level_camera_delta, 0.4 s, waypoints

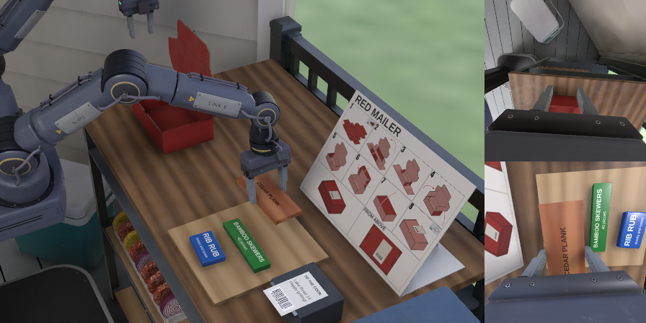R 67 1082 1245, 8 99 -12, -86 1 -51, 74. L -302 988 1879, 0 100 0, 88 0 47, 48. Base. Camera 2043, 0 62 78, 100 -1 0

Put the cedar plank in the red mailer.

R402482607499502501496 L500500500 B500500500
